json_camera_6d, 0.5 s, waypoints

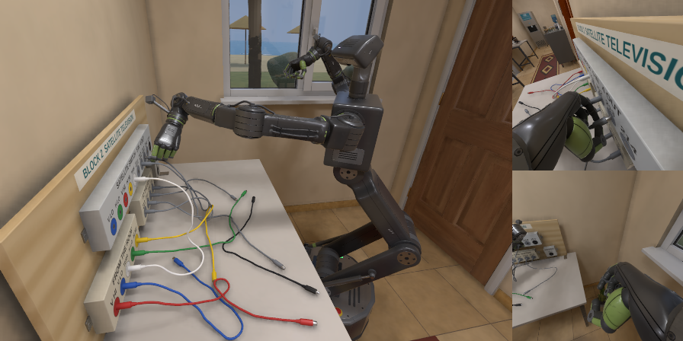R 179 -442 1258, -25 96 -10, -91 -20 36, 10, tips 17 29 106, 17 64 108, 6 43 74, -10 40 66, -22 39 60. L -345 -31 876, -46 83 33, -14 -44 89, 1, tips 18 -35 106, 19 -57 108, 7 -45 62, -10 -43 55, -22 -42 50. Base. Camera 574, 3 -89 -45
{"right": {"position": [0.179, -0.442, 1.258], "rotation": [-0.326, -0.179, -0.928, -0.912, -0.199, 0.359], "gripper": 0.010, "thumb": [0.017, 0.029, 0.106], "index": [0.017, 0.064, 0.108], "middle": [0.006, 0.043, 0.074], "ring": [-0.010, 0.040, 0.066], "little": [-0.022, 0.039, 0.060]}, "left": {"position": [-0.345, -0.031, 0.876], "rotation": [-0.879, -0.357, -0.317, -0.143, -0.436, 0.888], "gripper": 0.001, "thumb": [0.018, -0.035, 0.106], "index": [0.019, -0.057, 0.108], "middle": [0.007, -0.045, 0.062], "ring": [-0.010, -0.043, 0.055], "little": [-0.022, -0.042, 0.050]}, "base": [0.000, 0.000, 0.000]}

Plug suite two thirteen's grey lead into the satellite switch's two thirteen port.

{"right": {"position": [0.180, -0.442, 1.258], "rotation": [-0.326, -0.178, -0.929, -0.912, -0.200, 0.358], "gripper": 0.010, "thumb": [0.017, 0.029, 0.106], "index": [0.017, 0.064, 0.108], "middle": [0.006, 0.044, 0.074], "ring": [-0.010, 0.040, 0.066], "little": [-0.022, 0.039, 0.060]}, "left": {"position": [-0.351, -0.036, 0.872], "rotation": [-0.878, -0.358, -0.318, -0.143, -0.437, 0.888], "gripper": 0.000, "thumb": [0.021, -0.047, 0.100], "index": [0.021, -0.045, 0.100], "middle": [0.007, -0.045, 0.062], "ring": [-0.010, -0.043, 0.055], "little": [-0.021, -0.041, 0.051]}, "base": [0.000, 0.000, 0.000]}
